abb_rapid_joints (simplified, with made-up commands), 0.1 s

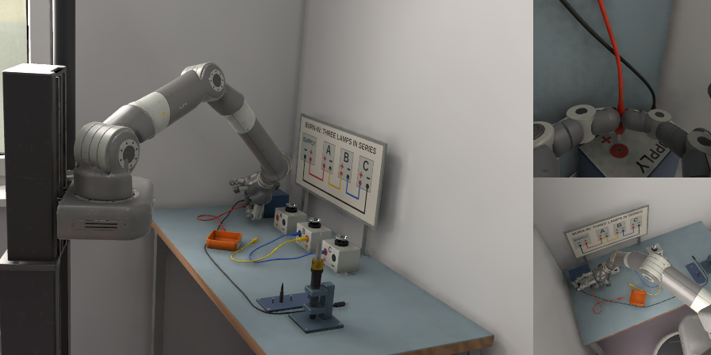R joints -54 64 -16 76 68 60 -138, 475 639 839, -21 68 -70, -21 67 71, 1, tips 0 -15 158, 30 99 175, 0 9 161, -30 96 175. Torso joints 773. Camera 204 -1486 1487, 15 96 -24, 99 -14 7
MoveAbsJ [-53.8,64.1,-16.4,75.6,67.9,60.5,-137.8], v10, fine, tool0;
g_MoveTo 0.7;
Set_thumb [0.0,-14.5,158.5];
Set_index [30.3,98.7,175.0];
Set_middle [0.0,9.5,161.1];
Set_ring [-30.3,95.7,175.5];
Set_torso [772.9];

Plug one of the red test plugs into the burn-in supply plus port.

MoveAbsJ [-53.7,64.0,-16.3,75.5,68.3,60.3,-137.8], v30, fine, tool0;
g_MoveTo 0.0;
Set_thumb [0.0,4.4,145.3];
Set_index [30.3,98.4,175.2];
Set_middle [0.0,-20.3,138.6];
Set_ring [-30.3,95.4,175.6];
